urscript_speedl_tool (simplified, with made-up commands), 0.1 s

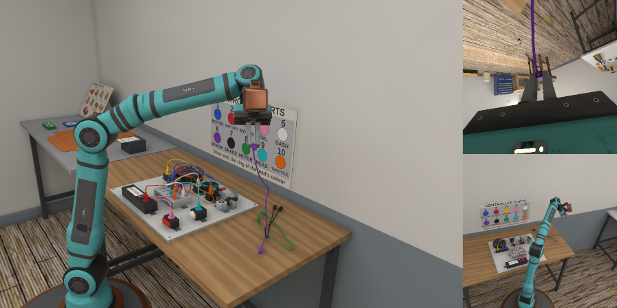R 73 311 982, 4 68 -73, 100 0 5, 12. Base. Camera 725, 1 33 94, 100 -3 0

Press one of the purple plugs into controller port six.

speedl(in_tool([-0.110, 0.050, -0.105, -0.63, 0.26, -0.65]), a=5)
rq_move(255)
set_base([0.000, 0.000, 0.00])
